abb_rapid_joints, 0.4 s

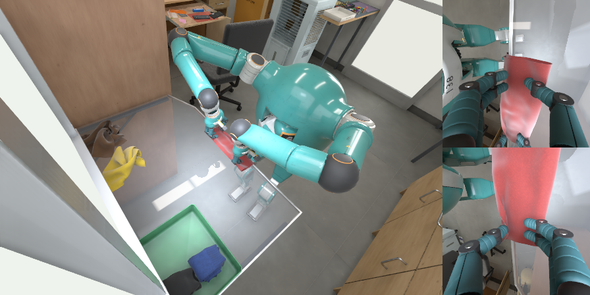R joints 117 81 -89 134 115 -80 78, 302 -193 863, -34 2 -94, 94 -7 -34, 26, tips 0 -22 146, 12 21 146, -12 20 146. L joints 130 40 -94 111 -57 72 84, 320 -14 865, -34 2 -94, 94 -7 -34, 26, tips 0 22 146, 12 -21 147, -12 -21 147. Torso joints 381. Base. Camera 814 228 1574, -50 -38 -78, -71 69 12
T_ROB_R: MoveAbsJ [116.8,80.7,-89.1,134.4,114.7,-79.5,78.1], vmax, fine, tool0;
T_ROB_R: g_MoveTo 25.6;
T_ROB_R: Set_thumb [0.0,-22.2,145.9];
T_ROB_R: Set_index [11.5,20.5,146.3];
T_ROB_R: Set_middle [-11.5,20.5,146.4];
T_ROB_L: MoveAbsJ [130.3,39.5,-94.3,110.5,-57.1,71.8,83.9], vmax, fine, tool0;
T_ROB_L: g_MoveTo 26.1;
T_ROB_L: Set_thumb [0.0,22.0,145.8];
T_ROB_L: Set_index [11.5,-21.4,146.9];
T_ROB_L: Set_middle [-11.5,-21.0,146.6];
Set_torso [380.9];
Set_base [0.0,0.0,0.0];

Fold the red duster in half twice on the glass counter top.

T_ROB_R: MoveAbsJ [116.5,81.1,-89.0,137.0,114.4,-78.6,80.0], vmax, fine, tool0;
T_ROB_R: g_MoveTo 29.0;
T_ROB_R: Set_index [11.5,22.7,146.7];
T_ROB_R: Set_middle [-11.5,24.8,147.4];
T_ROB_L: MoveAbsJ [130.3,39.7,-94.3,112.7,-57.3,70.9,85.5], vmax, fine, tool0;
T_ROB_L: g_MoveTo 29.2;
T_ROB_L: Set_thumb [0.0,24.9,147.1];
T_ROB_L: Set_index [11.5,-21.7,146.4];
T_ROB_L: Set_middle [-11.5,-21.2,146.7];
Set_base [0.0,0.1,0.0];
